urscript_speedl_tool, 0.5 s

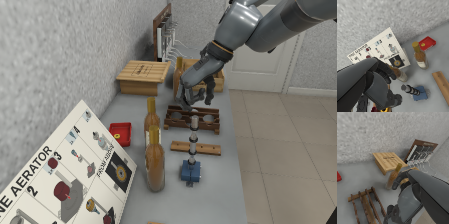R 165 351 870, -23 96 -13, -45 1 89, 23, tips 17 19 108, 26 74 109, 6 44 75, -13 40 66. L 82 326 551, 16 99 2, 97 -17 17, 38, tips 17 -20 124, 26 -74 124, 6 -74 125, -13 -41 67. Camera 616, 0 54 84, 100 -1 0

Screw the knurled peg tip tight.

speedl(in_tool([0.000, 0.000, 0.000, 0.00, 0.00, 0.00]), a=5) # right
rq_move(193) # right
set_thumb([0.000, 0.000, 0.000]) # right
set_index([0.000, 0.000, 0.000]) # right
set_middle([0.000, 0.000, 0.000]) # right
set_ring([0.000, 0.000, 0.000]) # right
speedl(in_tool([-0.200, 0.021, 0.025, 0.00, 0.00, 0.00]), a=5) # left
rq_move(155) # left
set_thumb([0.000, 0.000, 0.000]) # left
set_index([0.000, 0.000, 0.000]) # left
set_middle([0.000, 0.000, 0.000]) # left
set_ring([0.000, 0.000, 0.000]) # left
